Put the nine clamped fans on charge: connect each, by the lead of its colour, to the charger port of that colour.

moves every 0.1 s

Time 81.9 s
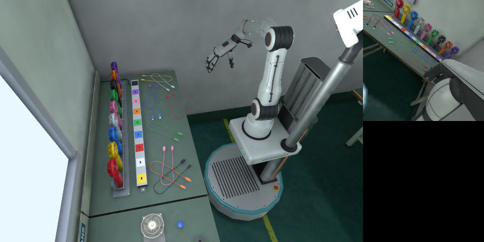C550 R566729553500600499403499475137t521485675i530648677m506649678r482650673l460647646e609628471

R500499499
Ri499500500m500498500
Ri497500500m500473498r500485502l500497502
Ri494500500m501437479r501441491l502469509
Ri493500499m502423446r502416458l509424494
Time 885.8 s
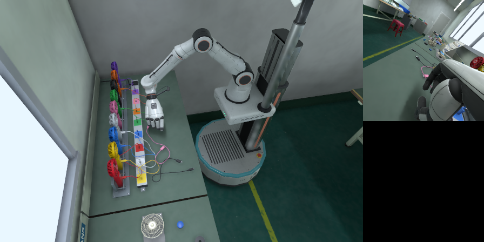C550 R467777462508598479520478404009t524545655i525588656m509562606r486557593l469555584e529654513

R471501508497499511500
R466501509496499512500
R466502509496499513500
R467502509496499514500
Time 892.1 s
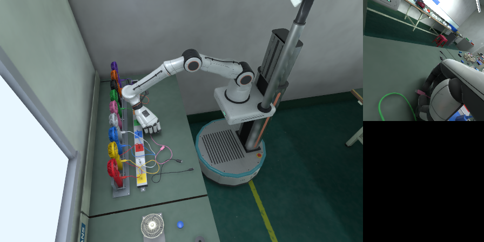C550 R454786463504600495574494432001t524551654i525583657m509562605r486557594l470556584e515678503

Rt500503500i501495500
R501500501t500498500i500499500
Rt500500499i500498499m500500499r500501498l501500499
Rt500501499m500500496r500500496l501500496
Rt500503499i500498499m500500495r500500496
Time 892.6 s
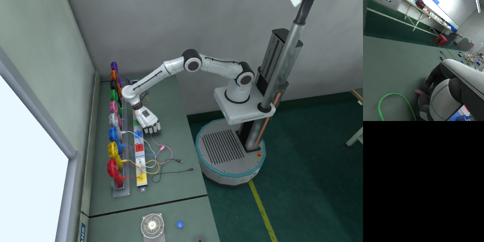C550 R454786463504600495574494433000t524551654i526581656m509562604r486557593l470556584e515678503

Rm500500495r500500496l500500496
Rm500500495r499500496l500501497
Rm500500496r499501496l500501497
Rm500501496l500501497
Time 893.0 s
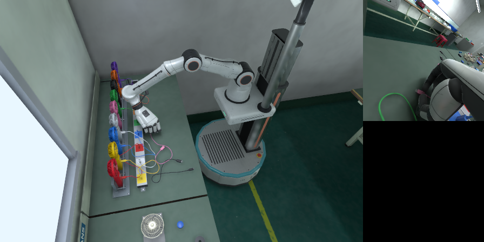C550 R454786463504600495574494432000t524552654i526581656m509562597r486557587l470557578e515678503

Rr500502498
R501498501
R501494501
R501489500
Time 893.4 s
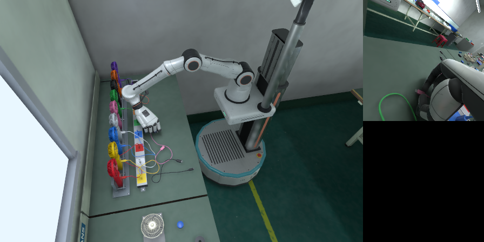C550 R454785463504600495574494433000t524552654i526581656m509563595r486559585l469557576e515678503

R501485500i501497499r500501499
R500487500
R500493500
Ri500498499
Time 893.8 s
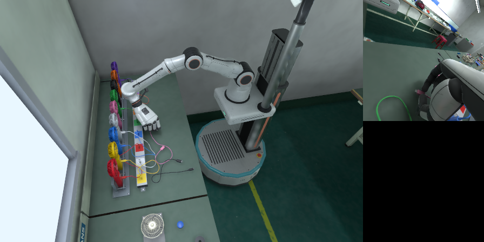C550 R454781463504600495574494433000t524552654i526580656m509563595r486559584l469557576e516675503

Rt501502499
R501499501
hold
hold
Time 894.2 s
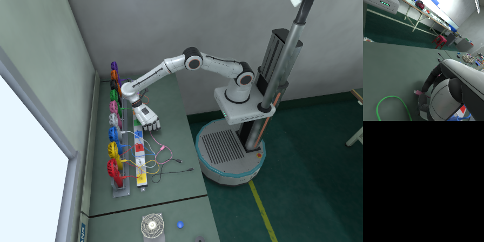C550 R454781463504600495574494433000t525552654i526580656m509563595r486559584l469557576e516676503

R501499501
hold
hold
hold
R501496502497501503500
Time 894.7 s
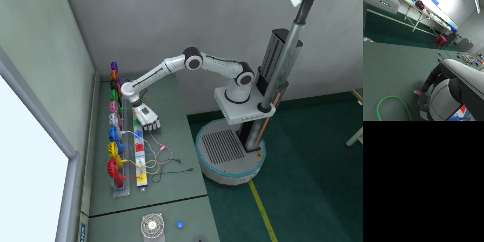C550 R454781463503600495574494432000t525552654i526580656m509563595r486559584l469557576e516675503

R500492504493502506500
R496488509491504509500
R493487512490506511500
R490488514490509510500
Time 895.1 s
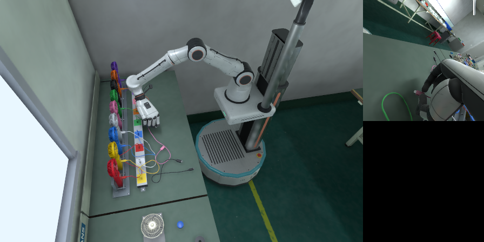C550 R451776466489598482569494428000t525552654i526580656m509563595r486559584l469557576e521665509

R488490514492512509500
R487493512494514508500
R487495509496515506500
R487497505498516504500
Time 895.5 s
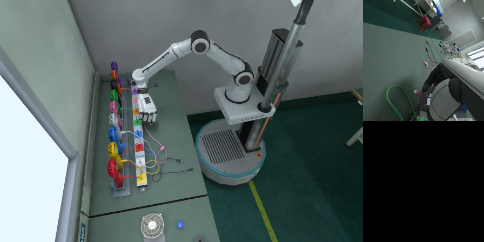C550 R445774470476594478555494416000t525552654i526580656m509563595r486559584l469557576e525658515

R488499501499518503500
R492501498499517502500
R495503495500516501500
R499505493501515501500
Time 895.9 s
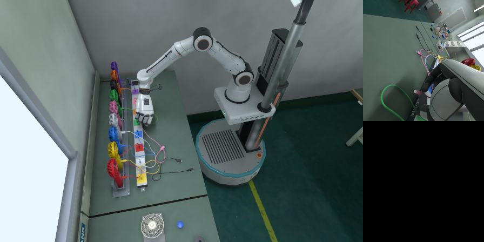C550 R440775469468594485528495404000t525552654i526580656m509563595r486559584l469557576e529654515

R502506494501513502500
R503503497
R502500499500502501500
hold
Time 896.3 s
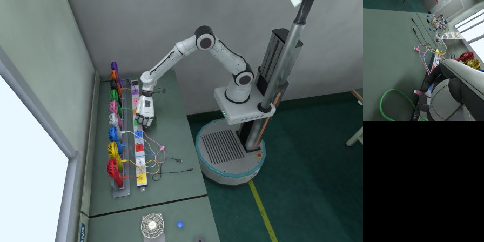C550 R440776468465593489519496402000t525552654i526580656m509563595r486559584l469557576e531651514

hold
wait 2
R497503499
R494507499
R496508499
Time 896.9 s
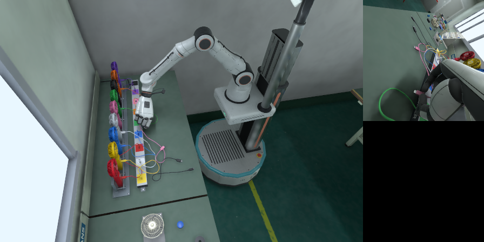C550 R439778468466593489520496402000t525552654i526580656m509563595r486559584l469557576e530653514

R499506500
R500504500
R501503501
R500500500
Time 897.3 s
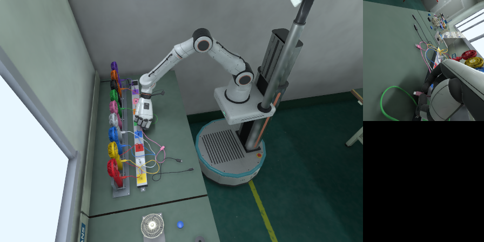C550 R438781468465593489520496402000t525552654i526580656m509563595r486559584l469557576e528655514

R500498499
R500499499
R500502500
R500504501
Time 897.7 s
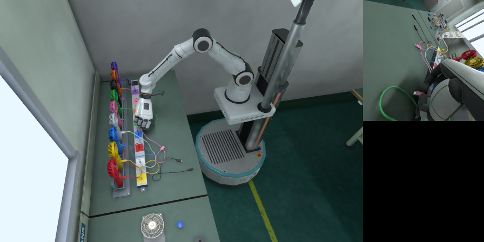C550 R438781467465593489520496402000t525552654i526581656m509563595r486559584l469557576e528655513

R500504501
hold
hold
R500502500i500497499
R500503500t500500501i500498500m500500502r500499502l501500502
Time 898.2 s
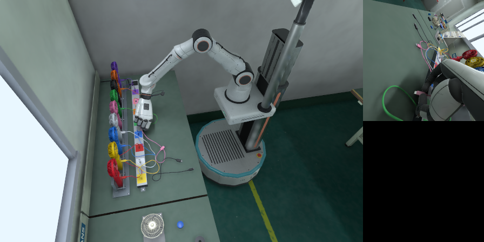C550 R438781468465593489520496402000t525552653i526581656m509563595r486559584l469557576e528655513

R500505500t500499501i500501500m500500503r500497505l500500504
R500507500t500497502i500503501m500497507r500497506l500499505
Rt500504499i501496498m500499508r500499506l501499505
Rt501510496i502489495m500500502r500501500l501500500
